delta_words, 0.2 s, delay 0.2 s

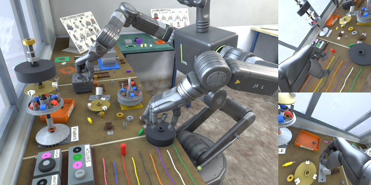R -231 393 800, -4 100 0, -96 -4 27, 5, tips 15 32 124, 16 59 125, 7 45 63, -10 42 56, -22 41 51. L 73 379 470, 0 100 0, 97 0 -24, 34, tips 15 -22 125, 24 -71 126, 6 -71 125, -10 -41 66, -21 -39 60. Base. Camera 555, 1 50 87, 100 -1 0

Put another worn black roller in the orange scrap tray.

R left 100 down 16 near 22 ccw 23 tipleft 1 close 5t502511497i501490497m500500500r500500500l500500500 L right 0 close 1t500500500i500501500m500500500r500500499l500500500
